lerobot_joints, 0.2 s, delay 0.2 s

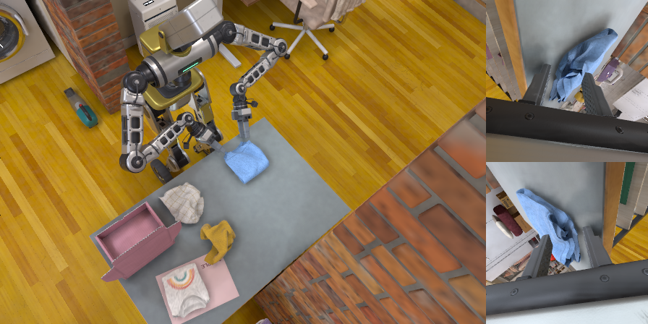R joints 56 38 -103 135 -10 -79 11, 368 -42 35, 77 32 -55, -59 2 -81, 44. L joints 38 55 -82 137 -8 -59 -5, 378 91 35, 74 -39 -55, 58 -3 81, 44. Torso joints 429. Base. Camera 925 -555 1546, -27 33 -90, 65 76 8
{"right_j1.pos": 55.8, "right_j2.pos": 38.5, "right_j3.pos": -103.2, "right_j4.pos": 135.2, "right_j5.pos": -10.1, "right_j6.pos": -78.9, "right_j7.pos": 11.0, "right_grip.pos": 40, "left_j1.pos": 38.1, "left_j2.pos": 54.8, "left_j3.pos": -82.4, "left_j4.pos": 137.3, "left_j5.pos": -8.0, "left_j6.pos": -58.9, "left_j7.pos": -5.1, "left_grip.pos": 40, "t1.pos": 428.6, "forward.pos": 0.0, "left.pos": 0.0, "turn_left.pos": 0.0}

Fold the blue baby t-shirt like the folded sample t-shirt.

{"right_j1.pos": 58.6, "right_j2.pos": 37.6, "right_j3.pos": -101.8, "right_j4.pos": 130.5, "right_j5.pos": -6.5, "right_j6.pos": -74.5, "right_j7.pos": 10.8, "right_grip.pos": 40, "left_j1.pos": 41.0, "left_j2.pos": 51.8, "left_j3.pos": -81.3, "left_j4.pos": 132.7, "left_j5.pos": -3.8, "left_j6.pos": -57.3, "left_j7.pos": -6.9, "left_grip.pos": 40, "t1.pos": 427.7, "forward.pos": -0.1, "left.pos": 0.0, "turn_left.pos": 0.0}
